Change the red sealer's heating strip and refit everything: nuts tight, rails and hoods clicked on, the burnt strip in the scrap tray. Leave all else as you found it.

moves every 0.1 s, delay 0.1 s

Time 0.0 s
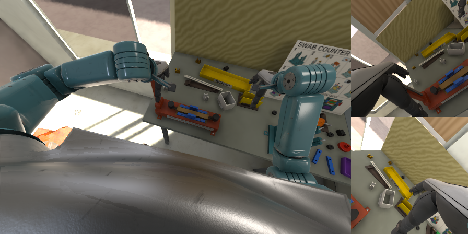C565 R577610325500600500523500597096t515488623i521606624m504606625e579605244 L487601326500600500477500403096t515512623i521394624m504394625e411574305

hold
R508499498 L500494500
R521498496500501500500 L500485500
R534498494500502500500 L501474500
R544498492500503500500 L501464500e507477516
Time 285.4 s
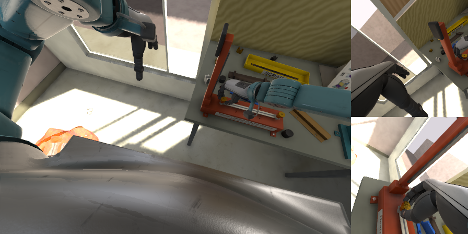C565 R552622326494599510454488588017t514528624i524560626m506561625e621550258 L481566320500600500477500403096t515512623i521394624m504394625e411548314

R500500501499548499500t504514496i498492497m500493497e480525516
R501499501500548500500t506516496i498492498m500492497
R501499501500548500500t507517495m500491496
R499499500501547499500t508517495i498490497m500494497
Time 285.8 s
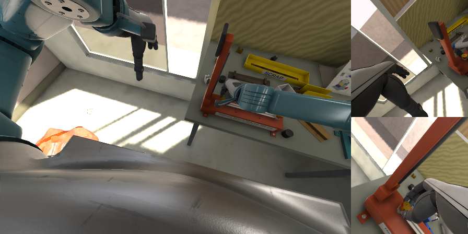C565 R553622326501600508520492598016t510529624i524560626m506559625e613560264 L481566320500600500477500403096t515512623i521394624m504394625e411548313

R499499500501544499500t509517495e462518524
R499499500500528500500
R499500501500511500500
Rt512516496
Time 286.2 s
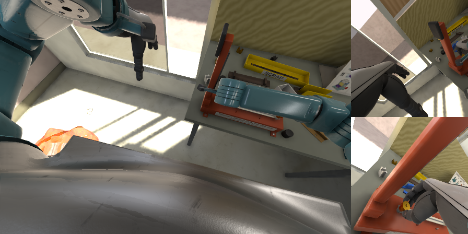C565 R553622326505600507565491575014t509530623i524560626m506559624e600568272 L481566320500600500477500403096t515512623i521394624m504394625e411548313

hold
Rt510512497i498492497m499496498
Rt503504499i499497499m500499499
Rt500499500i500501500m500501500
Rt500499500i500501500m500501500
Rt501498500i500502500m500502500
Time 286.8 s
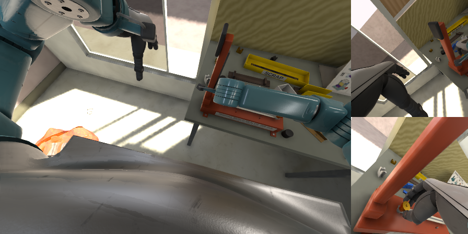C565 R553622326506600507566491575016t508529623i525561626m506560624e599568273 L481566320500600500477500403096t515512623i521394624m504394625e411548313

Rt501498500i500503500m500503500
Rt502495500i500507500m500507500
Rt505490501i500511500m500511501
R500500500t505492501i499509500
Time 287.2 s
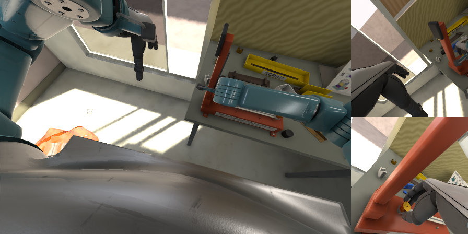C565 R553622326505600507565491575023t509526624i525564626m506564624e599568273 L481566320500600500477500403096t515512623i521394624m504394625e411548313

Rt504497501
hold
Rt502502500m500501500
R500498500
R500487500
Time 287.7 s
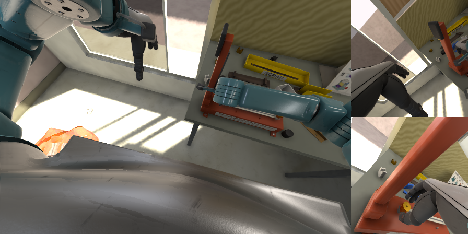C565 R553622326506600507565491575038t514520625i524573626m506573625e599568273 L481566320500600500477500403096t515512623i521394624m504394625e411548313

R503477500
R518482496499502500500
R534492493499504500500
R545498490499504501500e531490476
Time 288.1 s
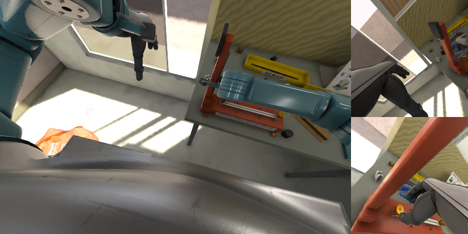C565 R556615326506600507566491574038t515520625i524573626m506573625e602566272 L481566320500600500477500403096t515512623i521394624m504394625e411548313

R549499489499504501500e534487471
R551499489499505501500e532488468
R551499489499505501500e529489466
R551499488499504500500e527488465
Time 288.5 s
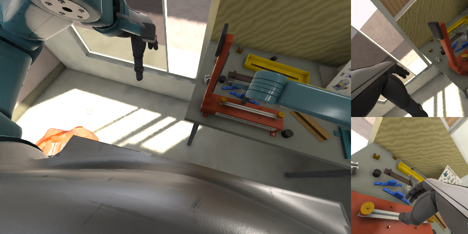C565 R576615321505600505571493570038t515521625i524573626m506573625e616561260 L481566320500600500477500403096t515512623i521394624m504394625e411549313

R551499488499504500500e524487465
R551500489499505501500e520487466
R551501489499505501500e517487466
R551502489500505501500e514488468
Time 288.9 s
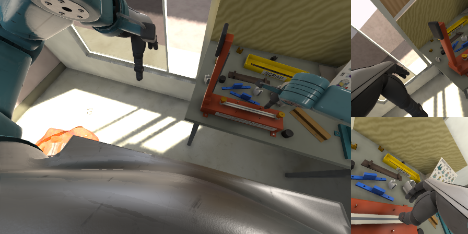C565 R597614316504600503576495565038t515521625i524573626m506573625e626556245 L481566320500600500477500403096t515512623i521394624m504394625e411549313

R550503489500505501500e511489470
R550506490499504500500e508490475
R550509491499504500500
R549514492500505501500
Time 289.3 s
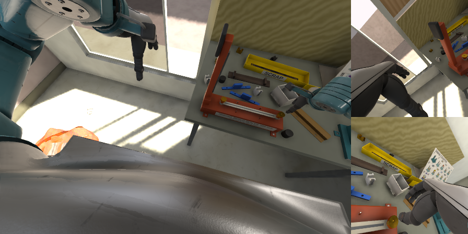C565 R619616312503600502580497560038t515521625i524573626m506573625e631551233 L481566320500600500477500403096t515512623i521394624m504394625e411549313

R548519493500505501500
R546523494499504501500
R544525494499504501500
R538523494500505500500
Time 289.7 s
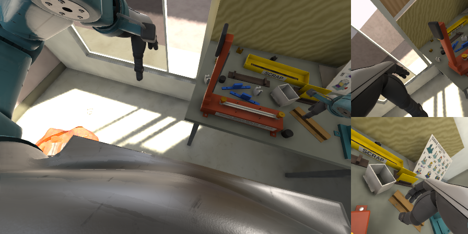C565 R640623309501600501584499555038t515521625i524573626m506573625e633550227 L481566320500600500477500403096t515512623i521394624m504394625e411549313

R530519494500505500500
R520513496500503500500
R512507498500502500500
R506503499
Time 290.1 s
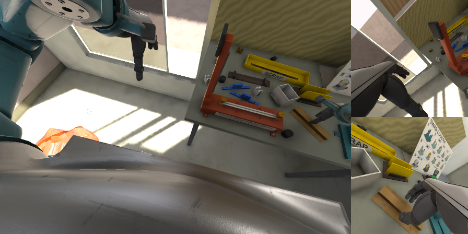C565 R653632306500600500587500549038t515521625i524573626m506573625e632553227 L481566320500600500477500403096t515512623i521394624m504394625e411549313

hold
hold
hold
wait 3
R500509500t500505500i500493500m500495500
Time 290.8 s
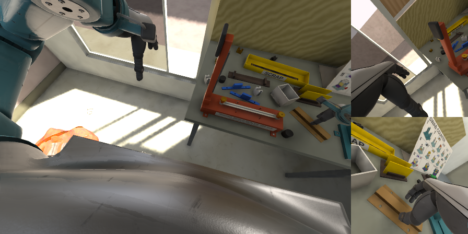C565 R654632306500600500587500549038t515521625i524573626m506573625e632553228 L481566320500600500477500403096t515512623i521394624m504394625e411549313

R500516501
R501516501t500505500i500493499
R501509501t500505500i500493499m500495500
R500504499t500505500i500494500m500495500
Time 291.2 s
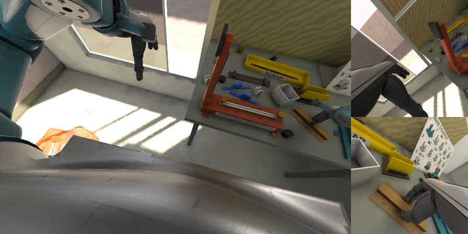C565 R655637307500600500587500549028t515525625i524567626m506569625e631555229 L481566320500600500477500403096t515512623i521394624m504394625e411549313

Rt500505500m500495500
R500501500t500499500i500501500m500495500
Rt500502499i500497499m500499500
Rt500506498i499495498m500499499
Rt501509498m500499499
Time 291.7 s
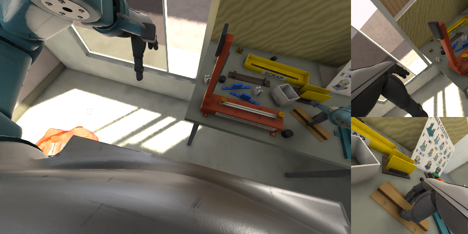C565 R655638306500600500587500548021t515527625i524563626m506563626e631556229 L481566320500600500477500403096t515512623i521394624m504394625e411549313

Rm500498499
hold
hold
R500500500
hold
hold
Ri500496499
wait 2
Rt500507498
hold
Ri499497499
hold
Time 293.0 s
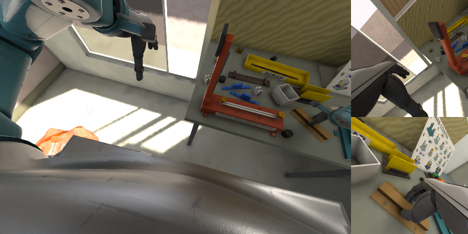C565 R655638306500600500587500548020t515528624i524563625m506564625e631556229 L481566320500600500477500403096t515512623i521394624m504394625e411549313

hold
hold
R500496500
R499490500500499500500
R498475500500495500500
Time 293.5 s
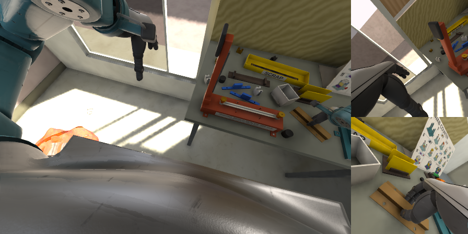C565 R655638306500600500587500549020t515528624i524563625m506564625e631556229 L481566320500600500477500403096t515512623i521394624m504394625e411549313

R494462501500491500500e506480486
R486454503500490500500e506477485
R477454503500490501500
R467459505499489501500
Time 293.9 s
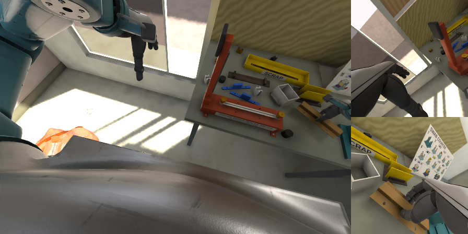C565 R652624307501600500582499557020t515528624i524563625m506564625e633548224 L481566320500600500477500403096t515512623i521394624m504394625e411549314

R460465506499489500500
R454474507500489500500
R450481508500489500500
R447487509500489501500
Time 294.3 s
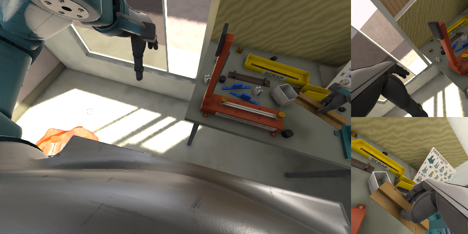C565 R635608309501600500572499570020t515528624i524563625m506564625e634544222 L481566320500600500477500403096t515512623i521394624m504394625e411548313

R446492509500490501500
R447497508500490500500
R447501508500489500500e495506525
R447506508499489501500
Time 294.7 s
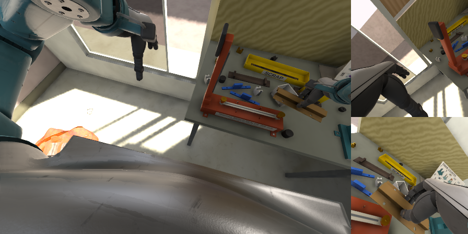C565 R612605313501600500560499580020t515528624i524563625m506564625e633547229 L481566320500600500477500403096t515512623i521394624m504394625e411548313

R447512508499489501500
R450521507500489501500
R456526507500490500500
R468529505500490500500
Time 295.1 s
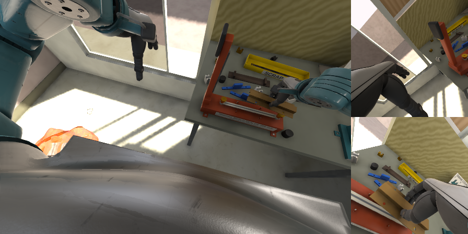C565 R590610316500600500546500589020t515528624i524563625m506564625e629552240 L481566320500600500477500403096t515512623i521394624m504394625e411548313

R481529503500490500500
R492522501500491500500e498506501
R498513500501494501500e500501498
R500506500
